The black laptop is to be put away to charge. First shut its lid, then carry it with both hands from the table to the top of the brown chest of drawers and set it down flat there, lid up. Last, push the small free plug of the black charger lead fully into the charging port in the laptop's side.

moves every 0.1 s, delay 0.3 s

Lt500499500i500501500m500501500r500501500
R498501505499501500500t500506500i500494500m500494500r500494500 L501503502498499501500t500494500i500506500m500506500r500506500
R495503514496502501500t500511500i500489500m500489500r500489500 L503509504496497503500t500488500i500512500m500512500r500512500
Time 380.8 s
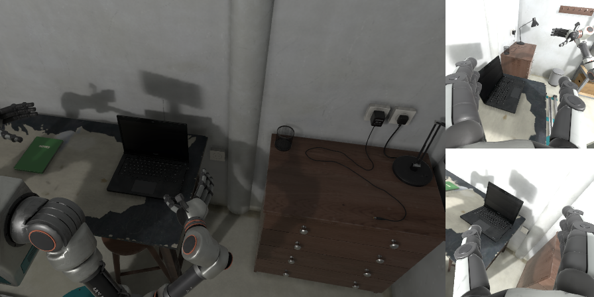C550 R472716395477522595587461530126t500425645i523574647m500574647r477574647e433762313 L325706456599512507508498400126t500576645i523426647m500426647r477426647e231758406

R492505524494504502500t500511500i500489500m500489500r500489500 L506516507493495505500t500488500i500512500m500512500r500512500
R489506533492506503500t500510499i500490499m500490499r500490499 L508521509489494507500t500490500i500511500m500511500r500511500
R487507538490507503500t500507499i500489499m500489499r500489499 L509524511488493509500t500493500i500511500m500511500r500511500
R487507540489507503500t500506500i500489500m500489500r500489500 L510525512488492509500t500494500i500511500m500511500r500511500
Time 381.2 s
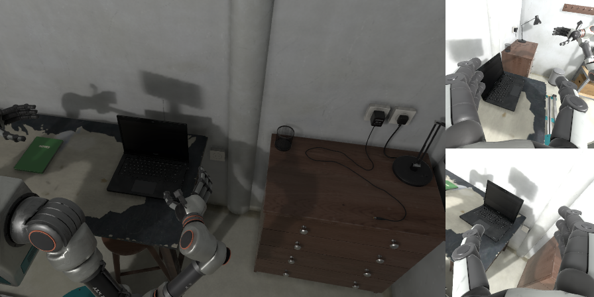C550 R470717399479526594588463529116t500432646i523566647m500566647r477566647e433762313 L326709457598516510511494401115t500568645i523435647m500435647r477435647e231758406

R487507539490507503500t500506500i500488500m500488500r500488500 L510525512487492509500t500494500i500511500m500511500r500511500
R487507539490507503500t500507500i500487500m500487500r500487500e526493520 L510524511487492509500t500493500i500511500m500511500r500511500
R487507540490507503500t500508500i500488500m500488500r500488500e529491526 L510525511488492509500t500492499i500511500m500511500r500511500
R487507540490507503500t500509500i500488500m500488500r500488500e530488530 L510525512488493509500t500491499i500511500m500511500r500511500
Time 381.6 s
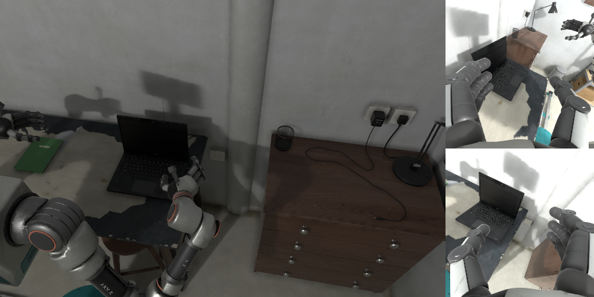C550 R465720416487539591592471525095t500440645i523553647m500553647r477553647e440760316 L331720462594530516523478405094t500559646i523448647m500448647r477448647e230756408

R487507540489507504500t500509499i500488500m500488500r500488500e530486534 L510525512487493509500t500491500i500512500m500512500r500512500
R487507540489507504500t500510500i500488500m500488500r500488500e529485539 L509524512487492509500t500490500i500512500m500512500r500512500
R487507540490507503500t500511500i500495500m500495500r500495500e526485543 L509524512488492509500t500490500i500506500m500506500r500506500
R488507540490507503500t500511500i500495500m500495500r500495500e521485547 L510525511488493509500t500490500i500505500m500505500r500505500
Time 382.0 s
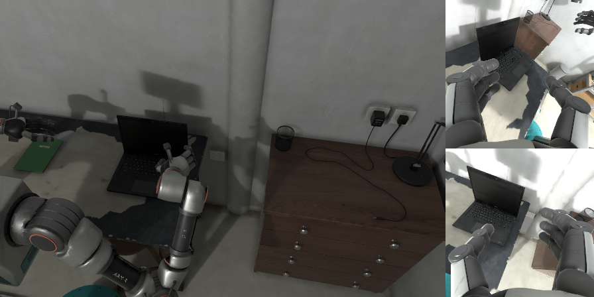C550 R459724433494552585596479519073t500448645i523539647m500539647r477539647e452756327 L335731467587546519537464414073t500551645i523460647m500460647r477460647e232754413

R488507540490507503500t500511500i500497500m500497500r500497500e515485551 L510525512488493509500t500490500i500504500m500504500r500504500
R487507540490506503500t500512500e509487553 L510525512488492510500t500488500
R487507540489506503500t500505499i500497499m500497499r500497499e502489555 L510524512488492509500t500495499i500504499m500504499r500504499
R487507540489507503500t500518496i500489498m500489498r500489498e497487554 L510524512488492509500t500481495i500511497m500511497r500511497
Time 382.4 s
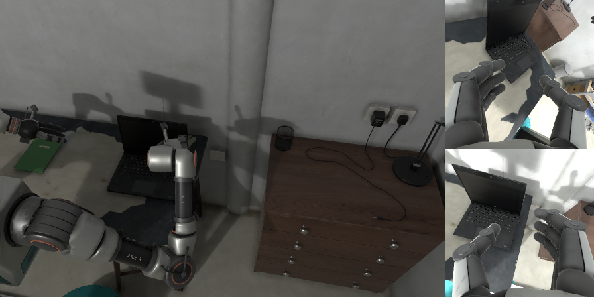C550 R453728451500565576598486511054t500459645i523531647m500531647r477531647e463749346 L339743472578560518552455428054t500541645i523469647m500469647r477469647e238753419

R487507540490507503500t500504500i500499500m500499500r500499500e501480548 L510525512487492509500t500496500i500501500m500501500r500501500
R487508540490507504500t500511498i500496500m500496500r500496500e504475543 L510525512487492509500t500489498i500504499m500504499r500504499
R488507540490507504500t500497501i500505501m500505501r500505501e503471542 L510525512488493509500t500503501i500495501m500495501r500495501
R488507540490506503500t500497501e501469541 L510525512488493509500t500503501
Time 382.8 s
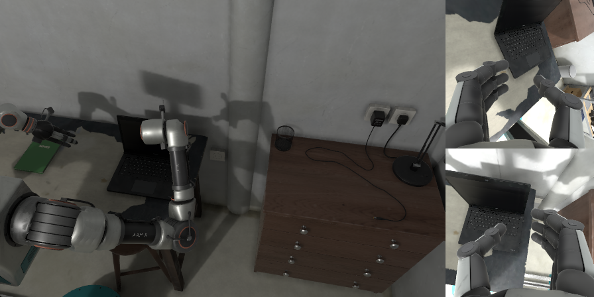C550 R447731469504577564600492503035t500471644i523524646m500524646r477524646e464744370 L344754478566574514566450444034t500528644i523476645m500476645r477476645e246752425

R488508540490506503500e497470540 L510525512488492509500
R488508540490507504500e489473541 L510524513488492509500
R488507537491506504500e484476539 L510523512489493508500
R488506533492505503500e484478534 L509521510490494507500
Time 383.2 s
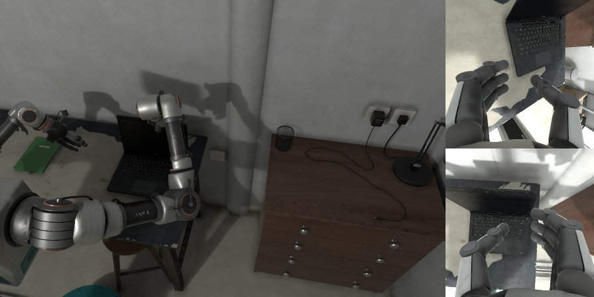C550 R442735486506586550600496494037t500472644i523527646m500527646r477527646e465731389 L348766483555584505578451462036t500528644i523473646m500473646r477473646e255750430

R491505527494505502500 L507517508492495506500
R493503520496504502500 L505512506495496505500
R495502512498502501500e493491511 L503507503497497503500
L501502501
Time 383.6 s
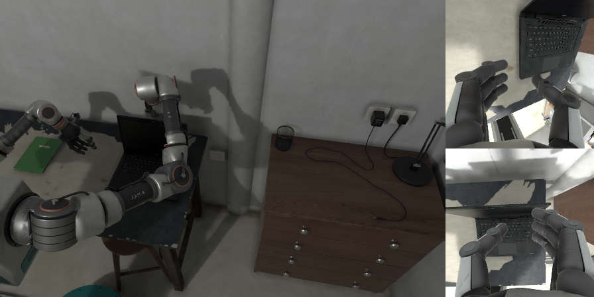C550 R437738502507593537599499485039t500471645i523528646m500528646r477528646e459720406 L352776488545589494587455479039t500529645i523472646m500472646r477472646e266746435

hold
hold
R501501502 L500501500
R502503510 L502507500
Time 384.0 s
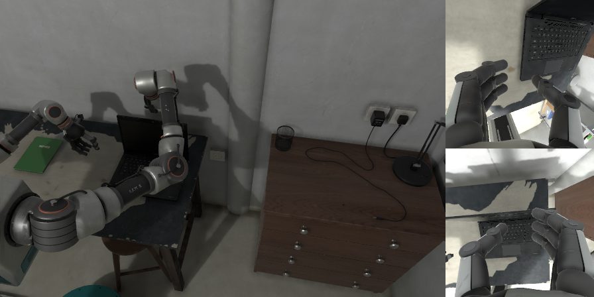C550 R435739506507594534598500482039t500471645i523528646m500528646r477528646e455715412 L353779489542591492589458484039t500529645i523472646m500472646r477472646e270745437

R504506519 L504514499
R507511529500499500500 L506523498
R509516536500499500500 L507529497e508509491
R507525533 L507526498500499500500
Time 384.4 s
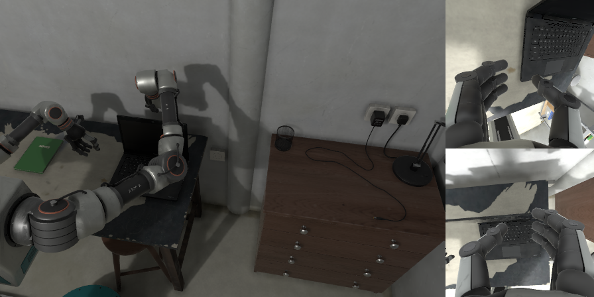C550 R436740509506594534598500482039t500471645i523528646m500528646r477528646e454715413 L353781489542591492589458484039t500529645i523472646m500472646r477472646e270745437

R505533526 L506520498
R503535515 L504514498
R501535506 L503509499
R500531499 L501505499
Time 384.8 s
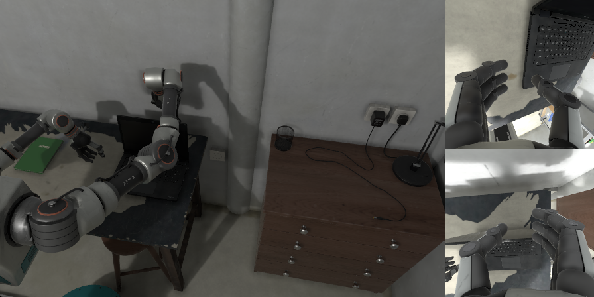C550 R439749523505594533599500483039t500471645i523528646m500528646r477528646e446710421 L356792488542591492589458485039t500529645i523472646m500472646r477472646e273748434

R499524494
R499512488
R497500483e511517485
R496495477
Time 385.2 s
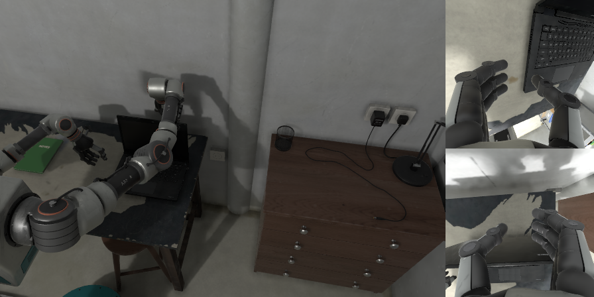C550 R439763525506594533599500483039t500471645i523528646m500528646r477528646e442713422 L357796488542591493589458484039t500529645i523472646m500472646r477472646e274749433

R495495472501500500500
R494496466
R493498461
R493501459500500500500
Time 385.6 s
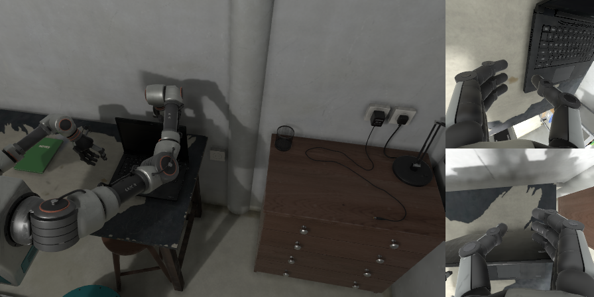C550 R438764517506594534599500483039t500471645i523528646m500528646r477528646e446720416 L357796488542591493589458485039t500529645i523472646m500472646r477472646e274749433

R492504460501500500500
R492508461e515515469
R493511462e512515470
R493515464500500501500
